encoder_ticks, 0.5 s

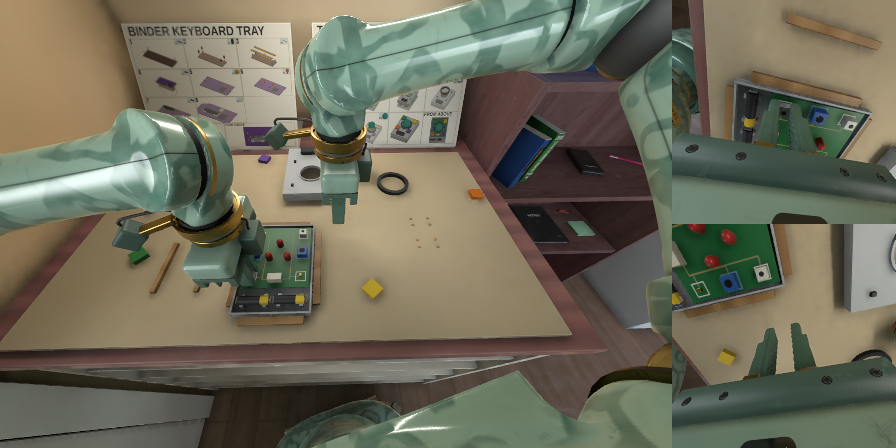R joints 130 29 -106 113 137 -95 32, 461 -96 72, 0 0 -100, 97 -24 0, 18. L joints 105 27 -83 123 133 -118 33, 404 69 37, 0 0 -100, 97 -23 -1, 13. Torso joints 188. Base. Head -16 51. Camera 210 -21 364, 60 -17 -78, -27 -96 0
3529,2381,844,3335,3609,969,2408,18,3242,2351,1102,3450,3564,702,2426,13,188,0,0,2048,1867,2630

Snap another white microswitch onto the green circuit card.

3528,2381,844,3334,3608,970,2407,18,3235,2355,1104,3453,3557,705,2421,28,189,0,0,2048,1867,2630
